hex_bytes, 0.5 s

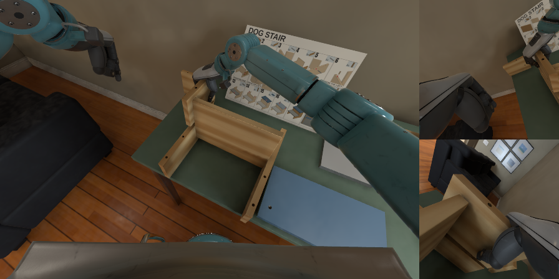R -20 419 470, -3 100 2, -86 -3 51, 11, tips 16 23 124, 21 49 125, 5 49 124. L -233 263 366, 0 100 0, -1 0 -100, 0, tips 21 -44 80, 18 -48 125, 6 -43 74. Base. Camera 1367, 0 83 56, 100 0 0

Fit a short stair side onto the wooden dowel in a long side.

8007FF8AC800800800FF78168077FF7FC7F97F1806810809800800800800800800FFF800800800800800800800800800800800800
